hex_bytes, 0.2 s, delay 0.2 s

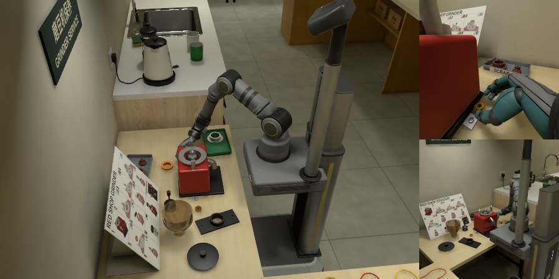R -126 1219 1380, 11 71 -70, -98 -3 -20, 32, tips 13 17 104, 20 62 105, 5 62 105. Base. Camera 1252, -1 62 78, 100 1 0

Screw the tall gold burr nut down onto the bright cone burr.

80180480C8008008009A5800800800800800800800800800800800800
